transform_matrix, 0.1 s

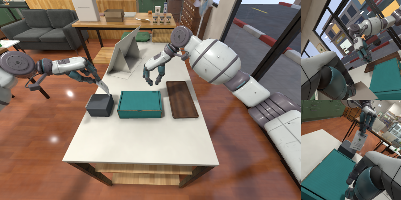R 739 -21 962, 0 0 -100, -1 100 0, 10, tips 21 43 153, 30 73 155, 6 74 155. L 692 266 1016, 31 -40 -86, -43 75 -50, 0, tips 21 -49 153, 25 -65 155, 9 -56 79. Base. Head 0 47. Camera 221 0 1372, 68 0 -73, 0 -100 0
right matrix: -1.000 -0.013 0.000 0.739 -0.013 1.000 0.004 -0.021 0.000 0.004 -1.000 0.962; gripper: 0.010; thumb: 0.021 0.043 0.153; index: 0.030 0.073 0.155; middle: 0.006 0.074 0.155
left matrix: -0.849 -0.429 0.308 0.692 -0.525 0.750 -0.402 0.266 -0.058 -0.503 -0.862 1.016; gripper: 0.000; thumb: 0.021 -0.049 0.153; index: 0.025 -0.065 0.155; middle: 0.009 -0.056 0.079
base: 0.000 0.000 0.000
head: -0.002 0.822

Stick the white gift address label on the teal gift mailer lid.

right matrix: -1.000 -0.013 0.001 0.739 -0.013 1.000 0.004 -0.020 -0.001 0.004 -1.000 0.962; thumb: 0.021 0.043 0.154; middle: 0.006 0.073 0.155
left matrix: -0.752 -0.554 0.356 0.694 -0.655 0.686 -0.316 0.240 -0.069 -0.471 -0.879 1.018; thumb: 0.022 -0.055 0.151; index: 0.026 -0.059 0.152; middle: 0.009 -0.056 0.078
head: -0.004 0.821
